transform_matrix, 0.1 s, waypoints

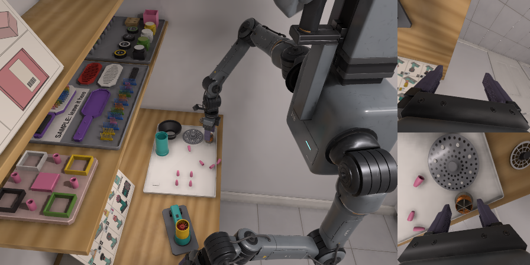R 272 -507 53, 0 0 -100, -46 -89 0, 61. L 478 301 204, 47 6 -88, -2 100 6, 94. Base. Camera 515 698 1175, -11 -73 -67, -99 12 4
right matrix: 0.887 -0.462 -0.003 0.272 -0.462 -0.887 0.003 -0.507 -0.004 -0.001 -1.000 0.053; gripper: 0.061
left matrix: -0.880 -0.017 0.475 0.478 0.014 0.998 0.061 0.301 -0.475 0.061 -0.878 0.204; gripper: 0.094
base: 0.000 0.000 0.000

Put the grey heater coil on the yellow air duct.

right matrix: 0.886 -0.463 -0.002 0.272 -0.463 -0.886 0.002 -0.507 -0.002 -0.001 -1.000 0.037; gripper: 0.052
left matrix: -0.885 -0.017 0.466 0.478 0.012 0.998 0.059 0.301 -0.466 0.058 -0.883 0.204
